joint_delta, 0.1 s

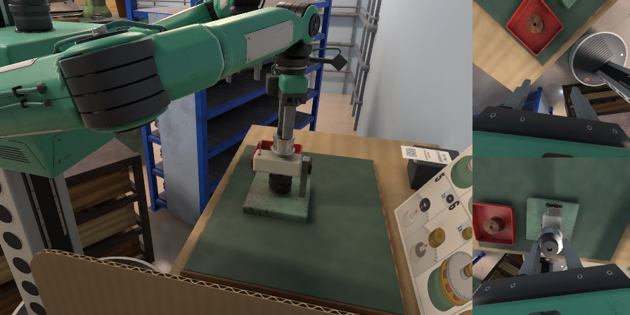R joints 105 9 -91 78 -76 94 -131, 607 46 193, 0 1 -100, 35 -94 -1, 39. L joints 118 59 -92 121 113 -101 11, 449 271 234, -1 0 -100, -79 -61 1, 72. Torso joints 556. Camera 699 -624 476, -25 85 -47, 96 29 1

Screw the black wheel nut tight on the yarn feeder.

R500499500500499501491500
